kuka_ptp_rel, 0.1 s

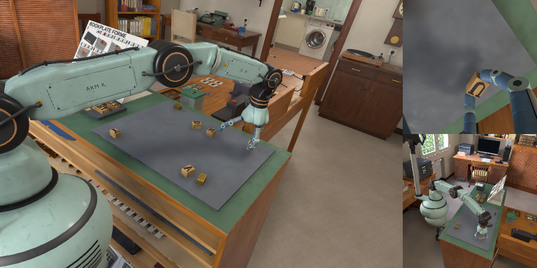R joints 114 73 34 7 76 48, -317 -648 913, 0 0 -100, -97 -26 0, 93, tips 0 -111 126, 23 13 147, -23 13 147. Torso joints 276. Base. Camera -586 164 1412, 43 -74 -51, -81 -57 14

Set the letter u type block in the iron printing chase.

PTP_REL {A1 -1.25, A2 -4.36, A3 7.32, A4 0.28, A5 -3.11, A6 -2.71}
GRIP(77.7)
